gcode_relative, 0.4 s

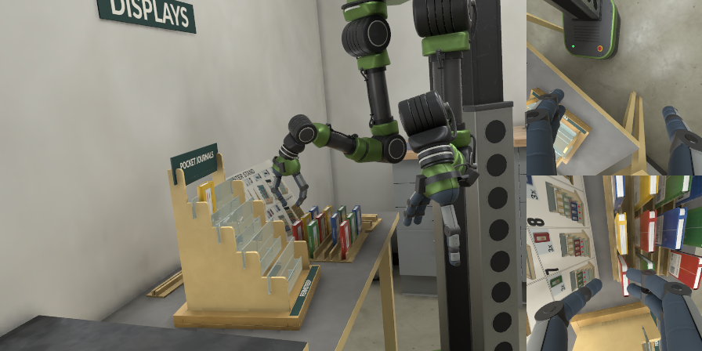R 394 -180 172, -4 3 -100, -83 56 5, 32, tips 0 -25 145, 12 24 146, -12 24 147. L 278 460 208, 1 -26 -97, 0 97 -26, 126, tips 0 75 145, 12 -74 147, -12 -74 147. Base. Camera 739 1265 504, -18 -97 -16, -97 20 -11

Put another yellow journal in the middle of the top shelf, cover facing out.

T1 G91 G1 X-0.8 Y-0.6 Z0.2 A0.1 B-0.1 C0.0 S32.4
T2 G91 G1 X-0.9 Y-0.6 Z0.5 A0.1 B-0.1 C0.0 S126.1
M100 (base) -55.5 -38.1 -0.1
